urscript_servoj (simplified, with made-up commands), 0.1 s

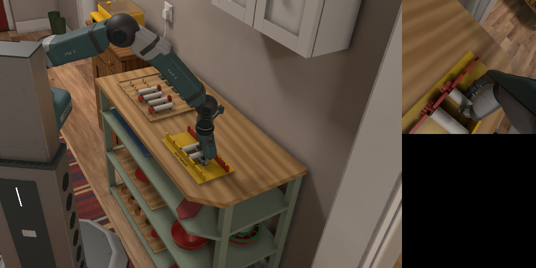R joints 88 59 80 41 57, 118 -563 30, 49 35 -80, -66 -45 -60, 17, tips 15 28 124, 21 59 125, 4 60 125. Torso joints 633. Base. Camera -1063 -580 976, 81 1 -59, 6 -100 6
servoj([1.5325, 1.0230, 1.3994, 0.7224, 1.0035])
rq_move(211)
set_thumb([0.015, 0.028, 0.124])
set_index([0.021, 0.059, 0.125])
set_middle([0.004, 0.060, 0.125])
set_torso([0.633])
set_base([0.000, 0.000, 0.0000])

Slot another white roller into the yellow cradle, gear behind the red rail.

servoj([1.5319, 1.0240, 1.4003, 0.7214, 1.0044])
rq_move(251)
set_thumb([0.017, 0.041, 0.121])
set_index([0.021, 0.052, 0.123])
set_middle([0.004, 0.057, 0.124])
set_base([0.000, 0.000, 0.0002])
